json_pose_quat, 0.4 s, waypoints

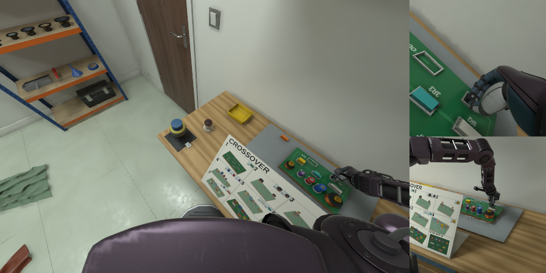R 301 -616 54, 0 0 -100, 68 -73 0, 11, tips 13 27 104, 20 51 105, 5 50 105, -8 36 47, -18 35 43. Base. Camera 119 -4 694, 54 0 -84, 0 -100 0
{"arm": {"position": [0.301, -0.616, 0.054], "rotation": [0.001, -0.930, -0.367, -0.001], "gripper": 0.011, "thumb": [0.013, 0.027, 0.104], "index": [0.020, 0.051, 0.105], "middle": [0.005, 0.050, 0.105], "ring": [-0.008, 0.036, 0.047], "little": [-0.018, 0.035, 0.043]}, "base": [0.000, 0.000, 0.000]}

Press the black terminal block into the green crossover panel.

{"arm": {"position": [0.301, -0.615, 0.048], "rotation": [0.001, -0.930, -0.367, 0.000], "gripper": 0.000, "thumb": [0.016, 0.057, 0.090], "index": [0.018, 0.037, 0.100], "middle": [0.005, 0.034, 0.096], "ring": [-0.009, 0.036, 0.047]}}
